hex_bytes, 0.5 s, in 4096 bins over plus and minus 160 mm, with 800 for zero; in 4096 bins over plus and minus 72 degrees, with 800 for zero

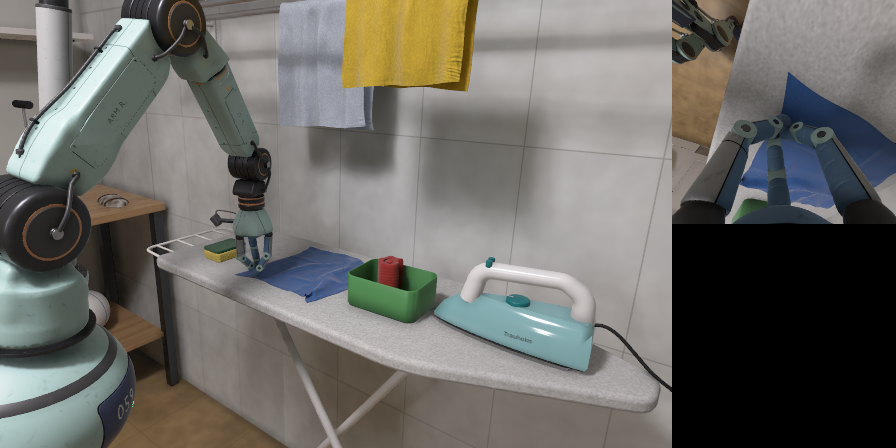R -189 426 1046, 0 100 0, 66 0 75, 1, tips 0 0 144, -10 6 139, -10 -10 146. Camera 1329, 0 29 96, 100 -1 0

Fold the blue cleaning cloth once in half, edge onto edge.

5E97FE651800800800BAD8006C881191E8A68146BF86B819
